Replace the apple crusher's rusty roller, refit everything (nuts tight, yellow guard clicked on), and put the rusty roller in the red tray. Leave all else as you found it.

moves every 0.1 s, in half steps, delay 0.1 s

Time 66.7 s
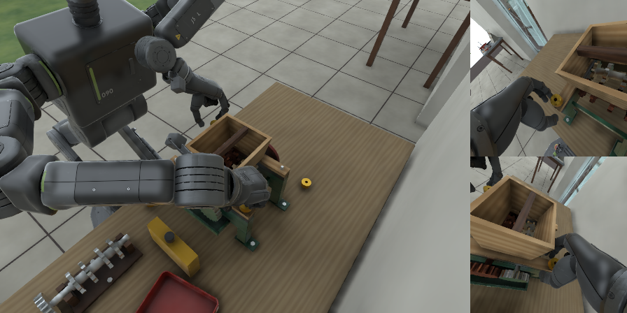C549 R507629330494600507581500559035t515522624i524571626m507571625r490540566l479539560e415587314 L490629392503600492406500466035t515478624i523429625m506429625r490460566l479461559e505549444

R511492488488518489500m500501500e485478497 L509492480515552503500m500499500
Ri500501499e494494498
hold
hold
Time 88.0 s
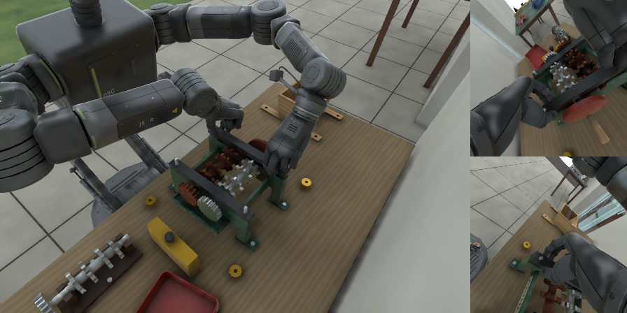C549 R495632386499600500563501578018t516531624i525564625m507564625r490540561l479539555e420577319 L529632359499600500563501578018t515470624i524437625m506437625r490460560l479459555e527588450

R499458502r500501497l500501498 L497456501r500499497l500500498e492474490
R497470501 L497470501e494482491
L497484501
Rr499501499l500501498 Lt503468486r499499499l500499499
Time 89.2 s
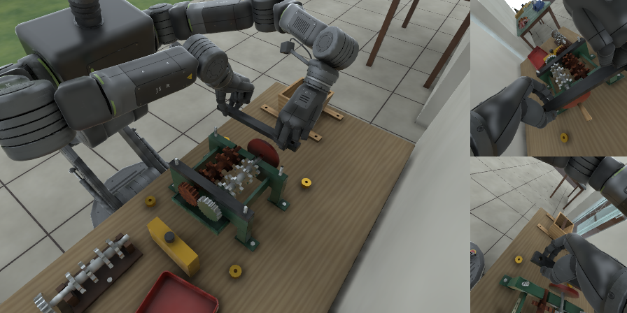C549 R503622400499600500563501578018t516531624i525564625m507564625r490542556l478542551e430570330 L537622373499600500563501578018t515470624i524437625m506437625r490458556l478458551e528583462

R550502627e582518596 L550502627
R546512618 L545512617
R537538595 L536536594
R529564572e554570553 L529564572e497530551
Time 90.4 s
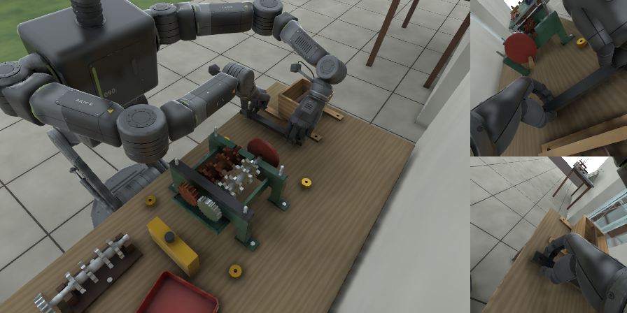C549 R519660436499600500563501578018t516531624i525564625m507564625r490542556l478542551e455608356 L553661410499600500563501578018t515470624i524437625m506437625r490458556l478458551e529601489

R497514501
L497502501
hold
hold
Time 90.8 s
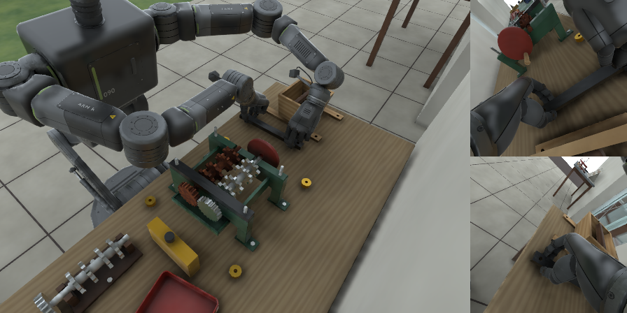C549 R519665437499600500563501578018t516531624i525564625m507564625r490542556l478542551e455611357 L553665410499600500563501578018t515470624i524437625m506437625r490458556l478458551e529602489

Rt502517494i498490497m499492497 Lt501483494i499509497m500508497
Rt500499500i500499500m500499500 Lt500501500i500501500m500501500
Ri500501500m500501500 Li500499500m500499500
Rt500499500i500502500m500502500 Lt500501500i500498500m500498500
Rt500499500i500502500m500502500 Lt500501500i500498500m500498500
R498492499t500498500i500503500m500503500 L497494501t500502500i500497500m500497500
R498472499t500491500i500508500m500508500r500500503l500499503 L498472499t500509500i500493500m500493500r500501504l500501501
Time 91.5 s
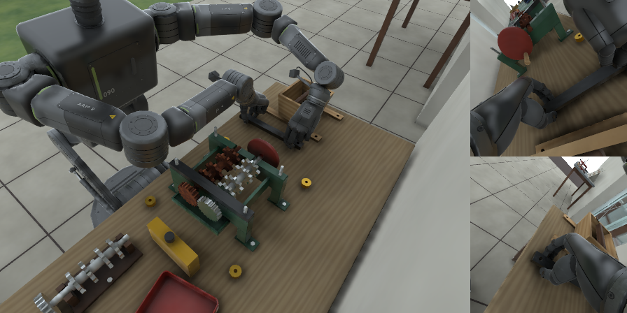C549 R519665437499600500563501578023t516528624i525566626m507567625r490542556l478542551e455612357 L553665410499600500563501578023t515472624i524434626m506434625r490458556l478458551e529602489

R498444499t500493500i499507500m500506500r500499504 L497444498m500494500l501503503
R496412499i499504500m500503500r500497505l501498506 L497410498t500505500r500503504l501502505
R496388499r500499506l500499503e504436501 L496388499i500499500r500501505l500501503e496458502
R496374499i499499500l501498503e501410503 L496372499t500499500l500500502e497450498
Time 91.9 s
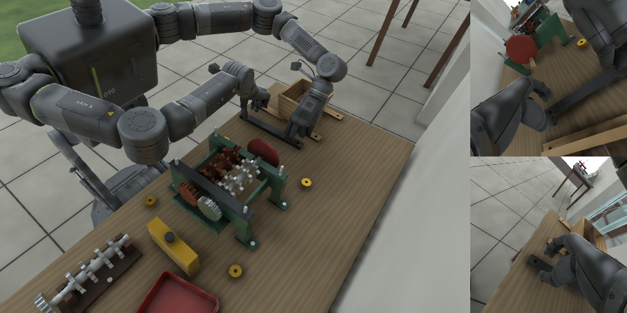C549 R519653437499600500563501578037t515521624i524573626m507573625r490540561l478540555e455604356 L553653409499600500563501578038t515480624i524427626m506428625r490460561l479461555e529597490

R494374494r500501503l501499503e495394504 L493372496r500499503l500500502e497452491
R486386481r500500502e486404493 L486386481r500500502e499458480
R477404466e475418476 L476404464r500500502
R464428442500500500500r500500501l500500501e465440452 L464430442l500500502
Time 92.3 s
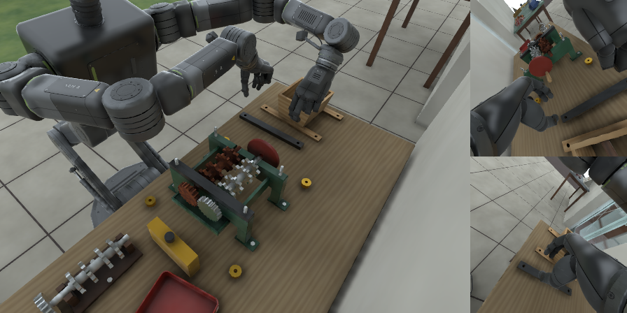C549 R518632435499600499562501578036t515521624i524572626m507572625r490541565l479539558e454588356 L552632408499600499563501578037t515479624i524428626m506428625r490460564l478461557e528590489

R455450424r500500501l500500501e455460434 L453450423
R443472406e449494415 L443474406
R434488393 L434486393l501500501
R432496387 L430496388
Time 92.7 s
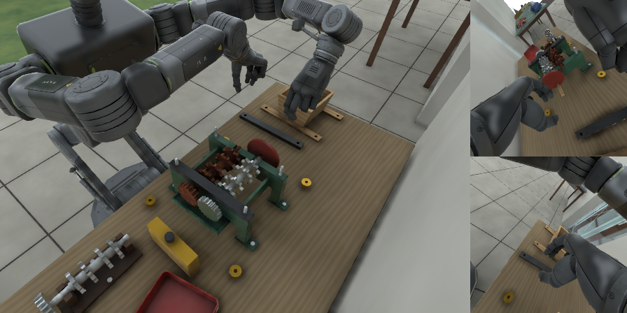C549 R510622422500600499563501578036t515521624i524572626m507572625r490540566l479539559e445580343 L544622395499600500563501578037t515479624i524428626m506428625r490460566l478461559e529585479

R430500386 L430498386e494488412
R430500386 L429498387e488486410
R429500387 L429496387e481486406
R430498386 L429498387e476492400
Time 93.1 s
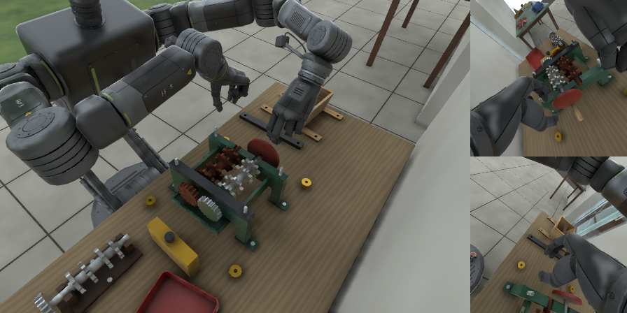C549 R497621399500600500563500578036t515521624i524572626m507572625r490540566l479539559e430584324 L531622372499600500563501578037t515479624i524428626m506428625r490460566l479461560e528582462

R432498387 L430498388e469496395
R433500385 L432498387e460500394
R432502387 L430500388e453504391
R437512397 L435510396e449510393
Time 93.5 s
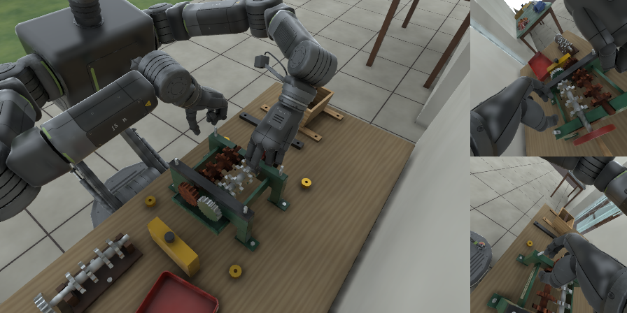C549 R484621377500600500563500578036t515521624i523572626m507572625r490540566l479539559e410588311 L518621350499600500563501578037t515479624i524428626m506428625r490460566l479461560e522581442

R446524411 L444522412e450516409
R464542439 L462542441
R481554468 L480556469
R494558491 L494558491
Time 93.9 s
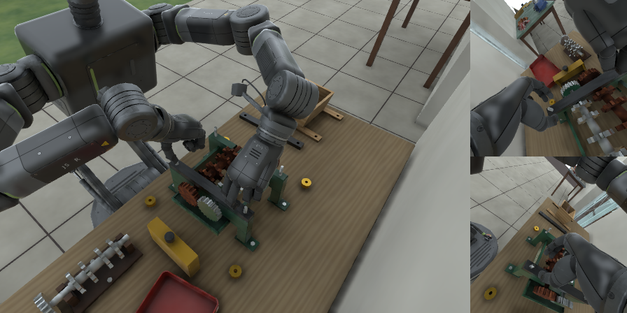C549 R473628358500600500562500578036t515521624i523572626m507572625r490540566l479539559e392596305 L507628331499600500563500578037t515479624i524428626m506428625r490460566l479461560e513585424

R499548502e492518497 L499548502
R498528503 L501528503
R499510502
hold
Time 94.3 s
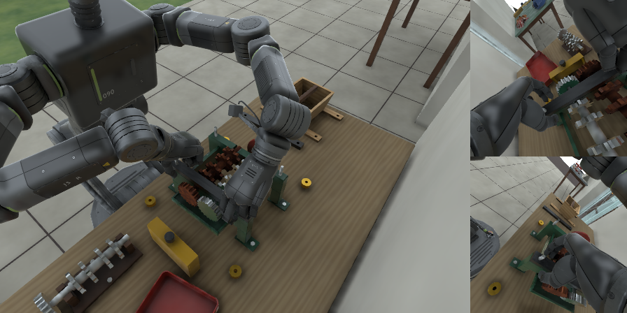C549 R473636358499600500562501578036t515521624i523572626m507572625r490540566l479539559e391599304 L507636330499600500563501578037t515479624i524428626m506428625r490460566l479461560e514589424

hold
hold
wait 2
R501498506 L499496504
hold
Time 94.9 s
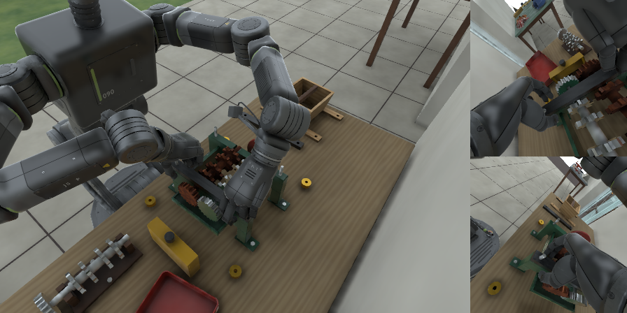C549 R473636357499600500562501578036t515521624i523572626m507572625r490540566l479539559e391599304 L506636330499600500563501578037t515479624i524428626m506428625r490460566l479461560e514589424

hold
L501498503
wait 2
Rt500505500i500494500m500495500 Lt500495500i500506500m500505500
hold
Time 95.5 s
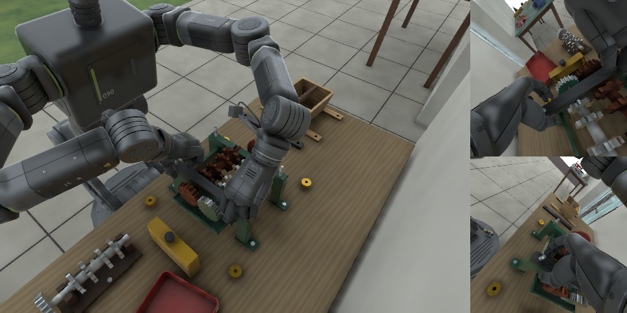C549 R473636358499600500562501578036t515521624i523572626m507572625r490540566l479539559e391599304 L507636330499600500563501578036t515479624i524428626m506428625r490460566l479461560e514589424

Rt500505500i500494500m500495500 Li500507500m500505500
Rt499505500i500494500m500495500 Lt500496500i500507500m500505500
Rt499504500i500494500m500495500 Lt500496500i500506500m500505500
Rt500504500i500499500m500495500 Lt500496500i500507500m500505500
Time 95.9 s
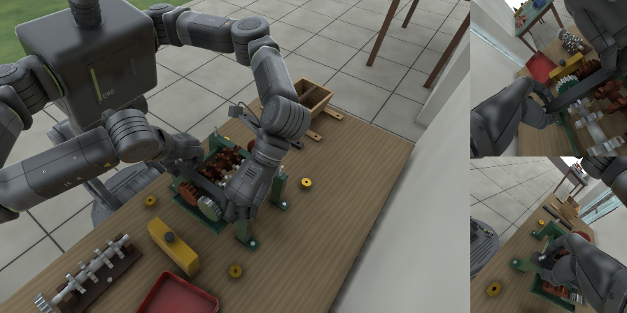C549 R473636358499600500562501578023t515527625i524565626m507566625r490540566l479539559e391599304 L507636330499600500563501578023t515473624i524436626m506434625r490460566l479461560e514589424

Rt500501500i500497499m500499500 Lt500501500i500501499m500505500
Rt501514496i499491497m499495497r500500498l500500499 Lt500494499i499506498m500503499
Rt503526491i498485495m499489495r500500497l501500497 Lt502480494i498512496m499508496r500499498l500500498
Rt504533486i497481493m499484493 Lt503468488i497517494m499513493r500500497
